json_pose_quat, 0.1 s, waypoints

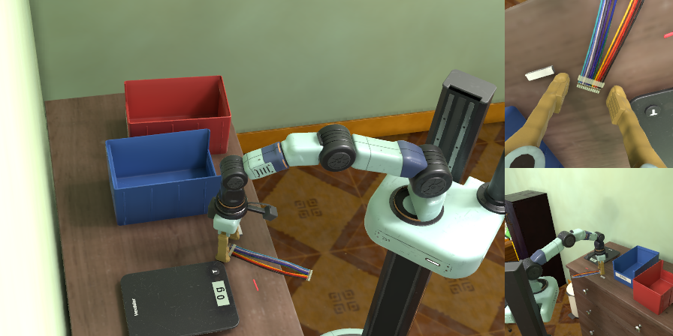R 310 -314 968, 0 0 -100, 97 23 0, 50. Camera 1314 228 2385, -62 -31 -72, -51 85 7
{"arm": {"position": [0.310, -0.314, 0.968], "rotation": [0.001, -0.621, -0.784, 0.000], "gripper": 0.050}}

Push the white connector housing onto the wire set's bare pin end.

{"arm": {"position": [0.310, -0.313, 0.988], "rotation": [0.001, -0.623, -0.782, -0.001]}}
